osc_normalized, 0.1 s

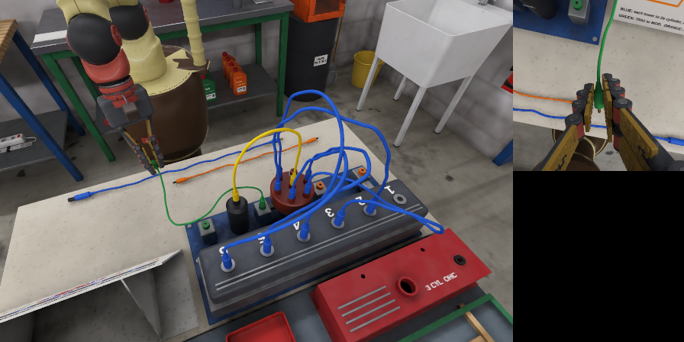R 516 174 183, 17 12 -98, 60 -80 1, 12. Base. Camera 949 444 659, -65 -3 -76, -2 100 -2

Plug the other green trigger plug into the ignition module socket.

[0.023, 0.026, 0.058, 0.068, -0.089, 0.044, 0.99, 0.000, 0.000, 0.000]
